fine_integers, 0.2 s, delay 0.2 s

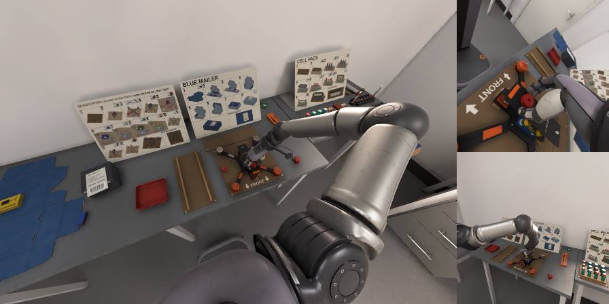R 393 -264 71, 0 -2 -100, 4 100 -2, 32, tips 13 17 104, 20 62 105, 6 62 105, -9 34 53. Base. Head -22 55. Camera 117 -30 666, 53 -21 -82, -38 -93 0
39326,-26369,7124,615,31391,-264,3238,1281,1678,10431,1963,6171,10511,550,6180,10508,-870,3423,5334,0,0,0,-3847,9613

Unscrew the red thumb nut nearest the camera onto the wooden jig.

39402,-26086,7288,17655,26014,48,3103,1279,1758,10431,1954,6184,10503,549,6171,10495,-797,3410,5465,4,16,-1,-3845,9613
